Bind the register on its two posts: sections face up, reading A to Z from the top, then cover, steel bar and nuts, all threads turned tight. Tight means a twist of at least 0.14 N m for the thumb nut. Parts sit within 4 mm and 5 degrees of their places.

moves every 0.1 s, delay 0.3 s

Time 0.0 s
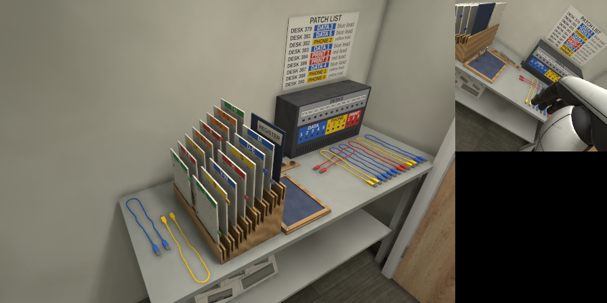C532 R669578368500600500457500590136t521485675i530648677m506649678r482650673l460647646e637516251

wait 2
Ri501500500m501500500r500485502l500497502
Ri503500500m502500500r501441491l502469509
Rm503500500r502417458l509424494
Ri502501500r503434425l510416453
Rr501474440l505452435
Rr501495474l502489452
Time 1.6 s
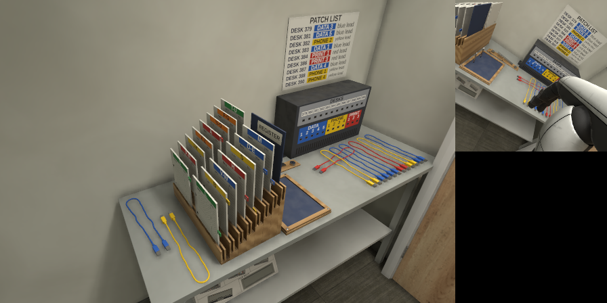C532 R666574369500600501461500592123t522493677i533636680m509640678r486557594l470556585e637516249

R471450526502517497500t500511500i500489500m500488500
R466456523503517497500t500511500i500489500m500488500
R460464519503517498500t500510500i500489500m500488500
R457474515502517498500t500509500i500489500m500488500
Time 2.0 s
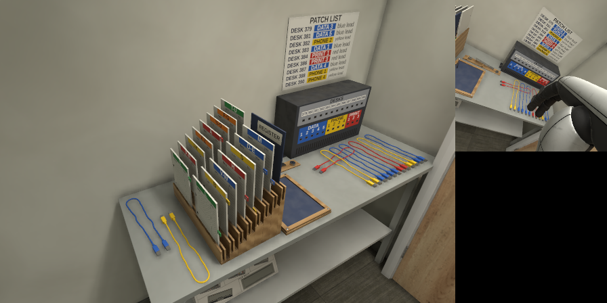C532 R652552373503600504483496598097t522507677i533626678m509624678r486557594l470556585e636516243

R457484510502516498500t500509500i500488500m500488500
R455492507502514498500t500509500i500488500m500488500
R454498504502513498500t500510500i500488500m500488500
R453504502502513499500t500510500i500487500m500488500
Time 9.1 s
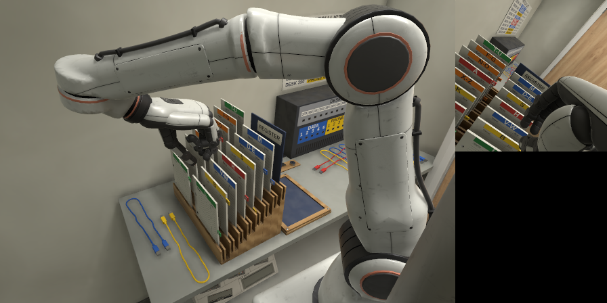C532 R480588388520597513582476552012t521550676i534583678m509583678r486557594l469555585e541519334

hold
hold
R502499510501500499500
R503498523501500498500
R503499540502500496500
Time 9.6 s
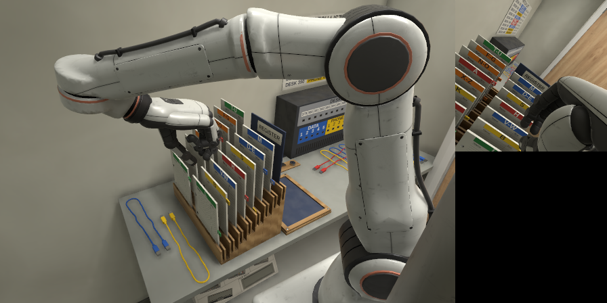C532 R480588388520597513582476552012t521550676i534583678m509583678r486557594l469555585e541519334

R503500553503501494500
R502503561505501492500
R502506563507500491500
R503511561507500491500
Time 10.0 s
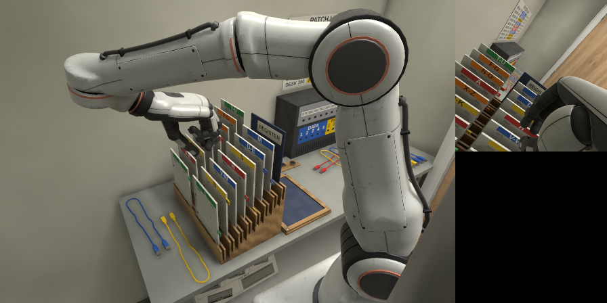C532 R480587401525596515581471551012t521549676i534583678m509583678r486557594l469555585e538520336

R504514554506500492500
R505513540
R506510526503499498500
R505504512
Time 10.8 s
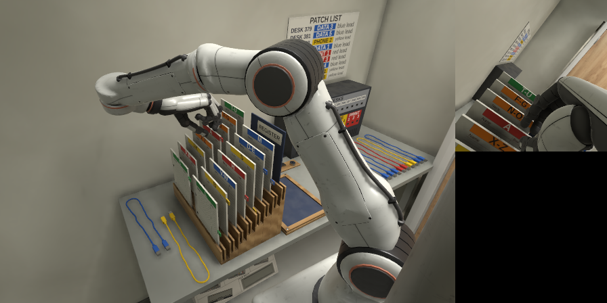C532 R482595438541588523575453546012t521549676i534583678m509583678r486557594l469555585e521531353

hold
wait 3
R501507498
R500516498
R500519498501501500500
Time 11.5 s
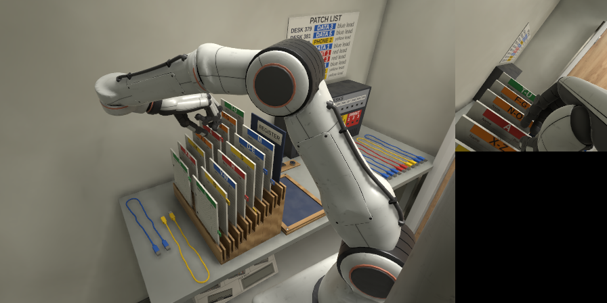C532 R482595438541588524575453546012t521549676i534583678m509583678r486557594l469555585e521531353

R500517498
R500513498
R500510498
R499508498
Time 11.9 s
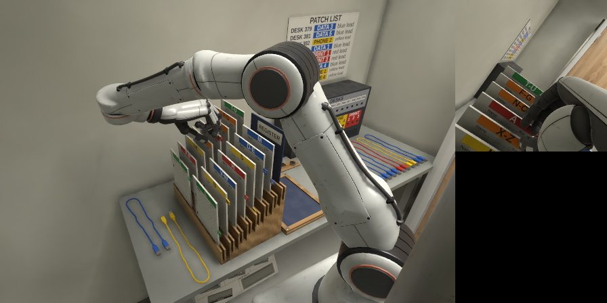C532 R482601437541588525576452545012t521549676i534583678m509583678r486557594l469555585e520532353

R499507498t500502500i500497500m500498500
R501505499t500504500i500494500m500496500
Rt500504500m500496500
Rt500504500i500494499m500496500
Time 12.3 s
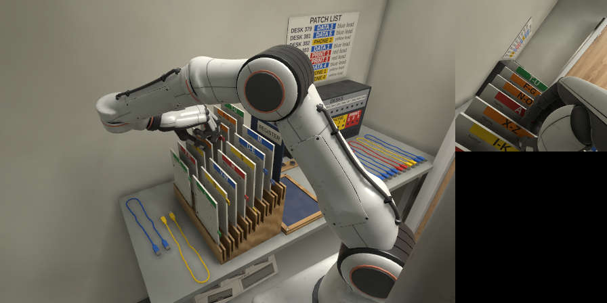C532 R480606437541588525576452545012t521550676i534583678m509582677r486557594l469555585e518533354

R501499500t501504499i499497499m500499499
Rt502514495i498492497m500494497r500500497l501501497
Rt503524490i497488495m499490494r500500496l501501496
Rt503526489i497486494m499488494r500500496
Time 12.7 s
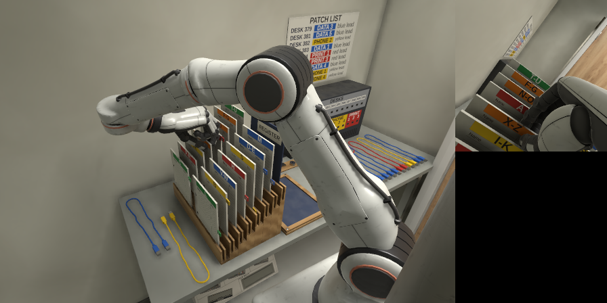C532 R480607437541588525576452545004t521553677i535578678m509579678r486557594l469555585e518534354

Rt503525490i496486494m499487494r500500496l501501496
Rr500500496
Rr500501496l501501497
Rr500501496l500501497
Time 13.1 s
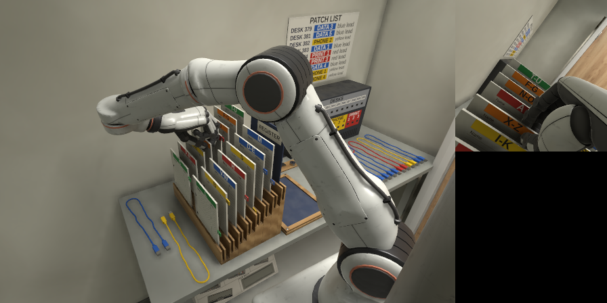C532 R480607437541588524576453545001t521556675i534577678m508578677r486557589l470556581e517534354

hold
Rr499501496l500501497
hold
Rr499501497l500501497
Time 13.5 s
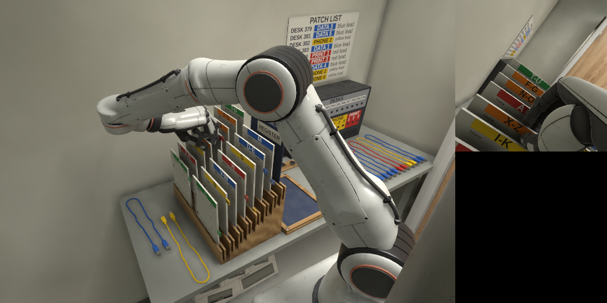C532 R480607437541588524576453545001t521556675i533577678m509578677r486558584l470558576e518534354

hold
Rr500502499
hold
hold
R503494500497500506500
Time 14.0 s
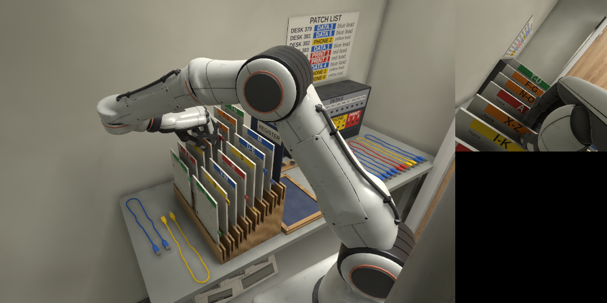C532 R480607437541588524576453545001t521556675i533577678m509578677r486559580l469559572e518534354

R506487502494500512500
R509478503490500518500
R510473504488500522500
R511467505489500521500
R510462504491500517500
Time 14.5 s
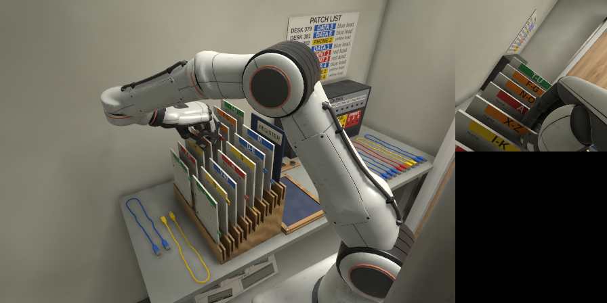C532 R481605437533592520579462547000t521556675i533577678m508577677r486560580l469559572e522531353

R509453504494500512500
R512444505496500508500t503526490i498488496m500491496r499501499
R514438506497500506500
R515435507497499506500
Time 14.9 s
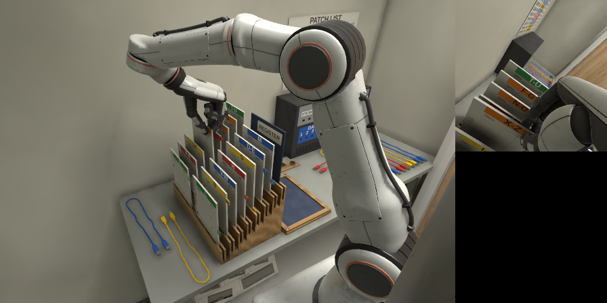C532 R483593438506600503586494551000t521555676i533576677m508576676r486560580l469559572e535524351

R516437508497498506500
R519439510498496504500
R526441514500490501500
R533445516501484499500
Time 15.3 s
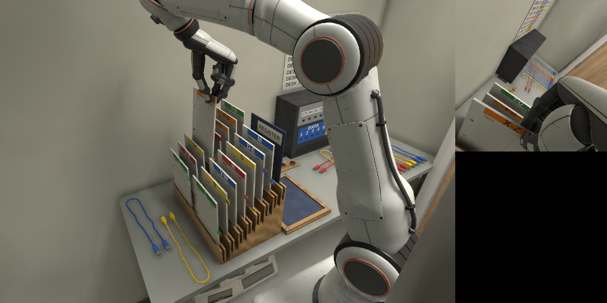C532 R488563441493600496585508552000t521555676i533575678m509576676r485561579l469559572e539523353

R538448518502481498500
R541451519504480497500
R547460522504478497500
R552472523504477498500
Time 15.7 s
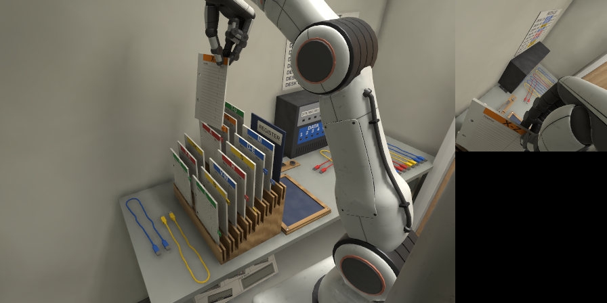C532 R498541446492600494577509563000t521555676i533575678m509576676r485561579l469559572e540524357

R553493523503479499500
R552510522503481500500
R548527520503482500500
R545539518503482500500
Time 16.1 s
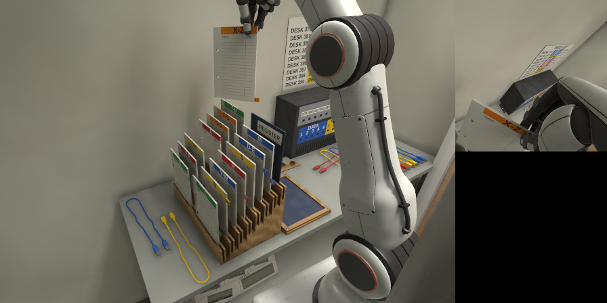C532 R520524458499600496548504587000t521555676i533575678m509576676r485561579l469559572e551521356

R538551515503480501500
R530558512502478501500
R521563508502477501500
R514565505502477501500
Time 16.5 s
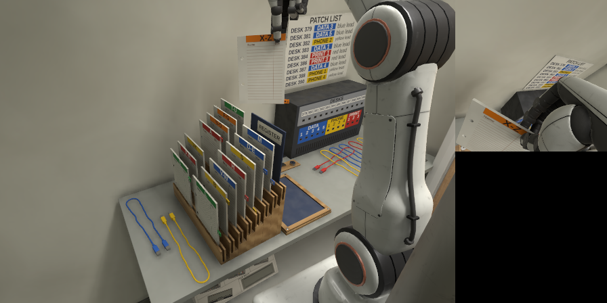C532 R540537467500600497521503598000t521555676i533575678m509576676r485561579l469559572e561517344

R509568503501476501500
R504566501500476501500
R502569500500476501500
R501568500500476501500
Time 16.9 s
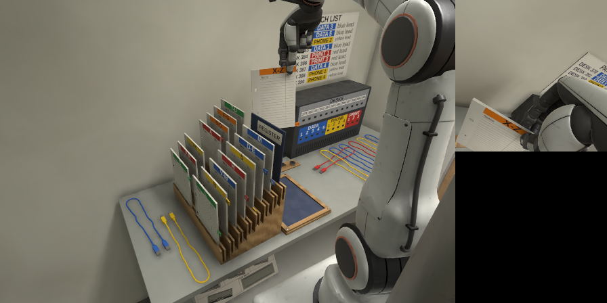C532 R548561471501600497489503599000t521555676i533575678m509576676r485561579l469559572e564516340

R500567500500477501500
R499562500500479501500
R499556498499483501500
R500546498499488501500
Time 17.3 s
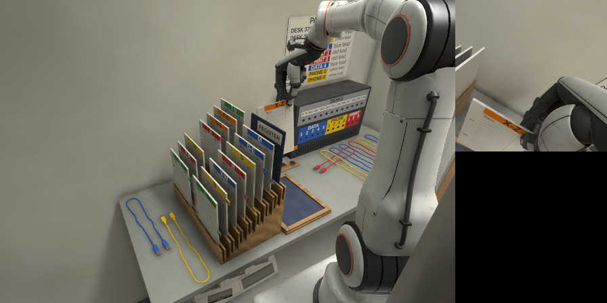C532 R550589472502600497454503589000t521555676i533575678m509576676r485561579l469559572e565517344

R500536498500493501500
R499525498
R499514497
R500504498500500500500
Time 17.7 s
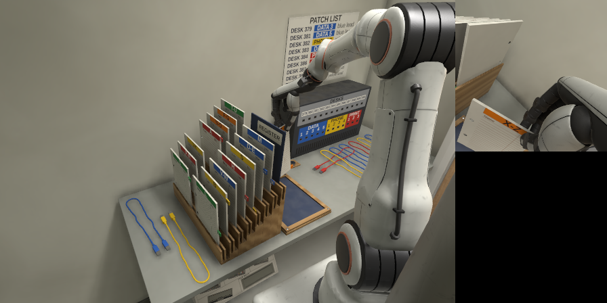C532 R550613473503600497432504573000t521555676i533575678m509576676r485561579l469559572e567519355

hold
hold
R500501499t503523491i498491496m499492496
R500502499499500501500t501510497i499496499m499497499
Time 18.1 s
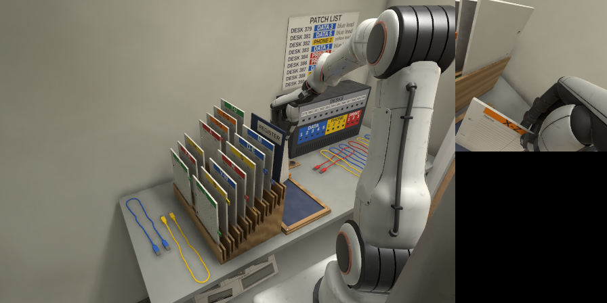C532 R549620473502600497431503572000t521555676i533575678m509576676r485561579l469559572e567520357

R502503500494500505500t500499500i500501500m500501500l500500501
R504506501489501509500t500499500i500501500l500500501
R507511503483501514500t500498500i500501500m500501500l501500500
R508513504478501518500t500498500i500502500m500502500l501500500
R509515505477502520500t500497500i500503500m500503500
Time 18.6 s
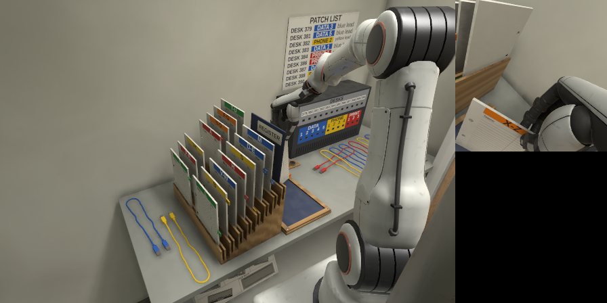C532 R549621473499600494430504572001t521554676i534576678m509577677r485561579l469559572e568521360

R508516505477503521500t500498500
R508518503477503521500t501500500i500502500r500499501l500499501
R508521503478503522500t500501500
R508523502478503522500r501500501
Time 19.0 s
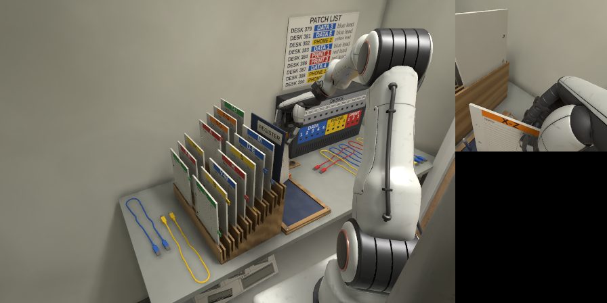C532 R551626473476591465430509571007t520551676i534579678m509580677r485561579l469559572e575532379

R507525501478504522500i500501500r501500501
R506526500478504521500r500500501l501500501
R505527499479503521500t501502500i500497500m500499501r500497513l502497511
R504523499482502518500t501504500i500495500m500497501
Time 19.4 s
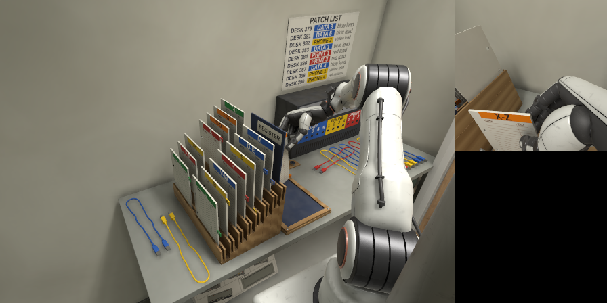C532 R553633474450563440430511570009t521551676i534581678m509581677r486560581l468558573e585554399

R503517499486502513500i500495500m500496501
R501508499493502507500t500503500m500495500l500500502
Rt500499500m500498500
R499499498500500500500t501510497i498494498m499496498r500500498l500500499
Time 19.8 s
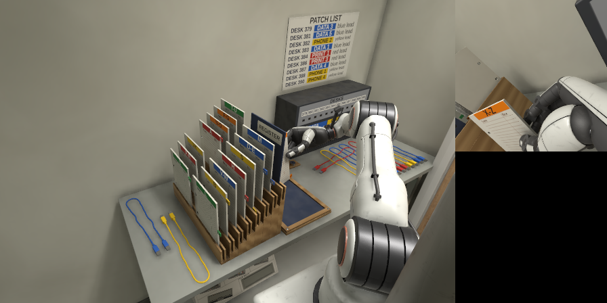C532 R555642473435526429429513569005t521553676i534579678m509580678r486557592l470555582e592580409

R500498498t502521493i497489496m499492496r500500496l501501496
R503494498498500498500t503528489i497486494m499489493r500500496
R506492498495502495500r500500496l501501496
R509494494489504489500t503527489i497485494m499487493r500500496l501501497
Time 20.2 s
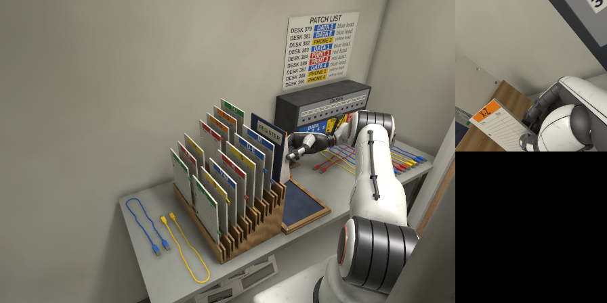C532 R555643473432517428429513570002t522553676i534577678m509576678r486557593l470555584e593585410

R512497491483506485500m498487494r500500496l501501497
R513499488480507482500r500501496l500501497
R511500487480506481500r499501496l500501497
R509500486479506480500
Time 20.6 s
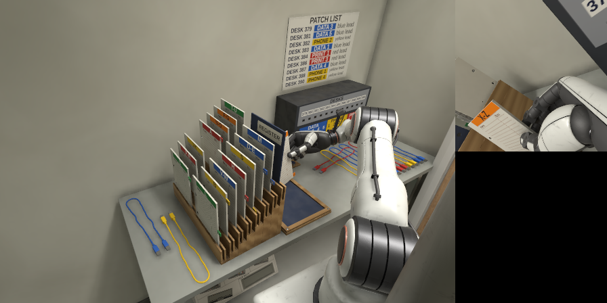C532 R557642472432516429433525570000t521556676i534576678m510576677r486557588l470557579e594580409

R508501485479506480500r499501497l500501497
R508500485480506481500
R507500485480506481500r500502498l500501498
R506500484479506480500
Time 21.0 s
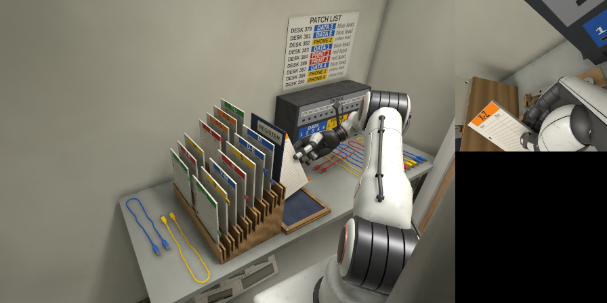C532 R562642468428514432453563562000t521556676i534576678m508576677r486558583l470558575e594567404

R505500484479505481500r500502498
R505500484479505481500
R505500485480505481500
R504500487483504484500
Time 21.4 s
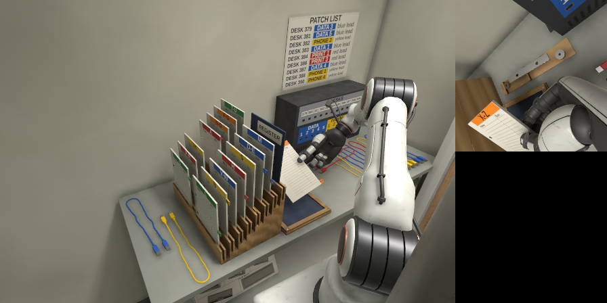C532 R566643462425515435482589542000t521556676i534576678m508576677r486560580l469559573e591558400

R503499490487503489500
R501499494493501494500
hold
hold
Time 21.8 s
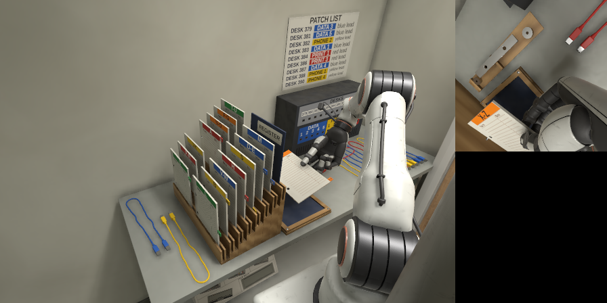C532 R569644455423518438514598512000t521556676i534576678m508577677r486561579l469559572e587554398

hold
hold
R499499498
R498499498499500501500
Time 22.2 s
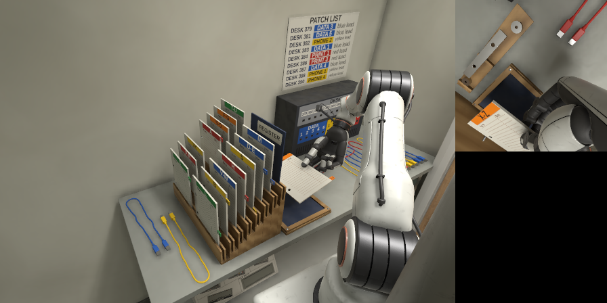C532 R569644455424519438517598509000t521556676i534576678m508577677r486561579l469559572e587554398

hold
hold
hold
R497494496499502502500
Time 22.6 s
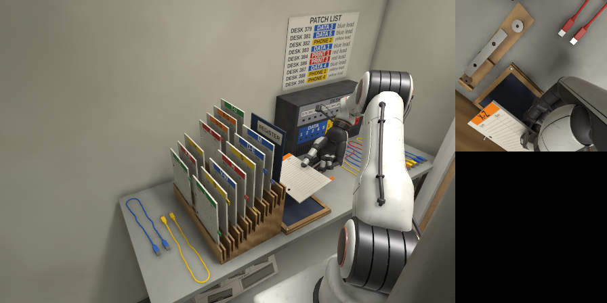C532 R569644454424518438516598508000t521556676i534576678m508577677r486561579l469559572e587555399

R494492493497503505500
R489498491496503507500
R486508490496501508500
R488512493497500507500
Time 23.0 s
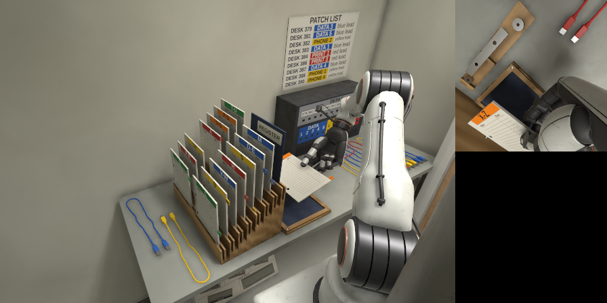C532 R568642454422515439514599507000t521556676i534576678m508577677r486561579l469559572e587555398

R494511496498500504500
R498510497
R499509498
R500507499
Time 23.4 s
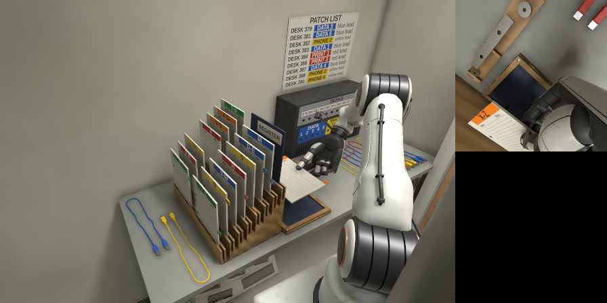C532 R563645451420504440505600501000t521556676i534576678m508577677r486561579l469559572e588557400

R501506499
R501506499
R501505499
hold
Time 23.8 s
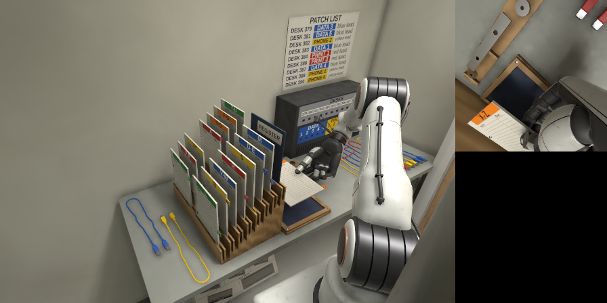C532 R563650451420504440504600501000t521556676i534576678m508577677r486561579l469559572e588560401

hold
hold
R498506499502500496500
R497513499504500493500
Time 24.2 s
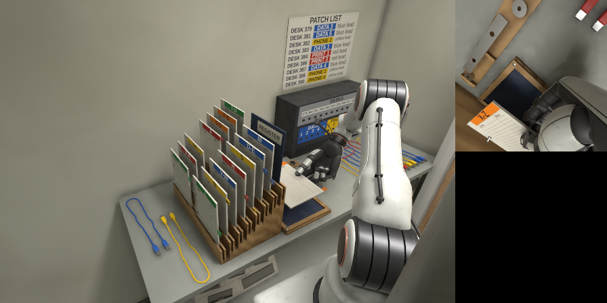C532 R563651451420504440504600501000t521556676i534576678m508577677r486561579l469559572e589561402

R496512498505500490500
R496509497506500487500t502520493i497489496m500490496
R496504497505500491500t501507498i499496499m500497499
R498500498503500496500t500499500i500501500m499500500
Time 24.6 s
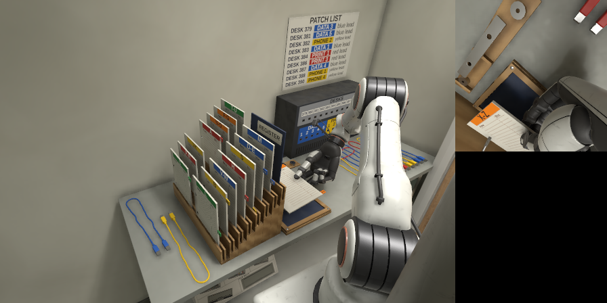C532 R563656451421511440511599504000t521556676i534576678m508577677r486561579l469559572e587559401

Rt500499500i500501500m499501500
Rt500498500i500502500m500502500
Ri500502499m500502499
Rt501497499i500503499m500503499
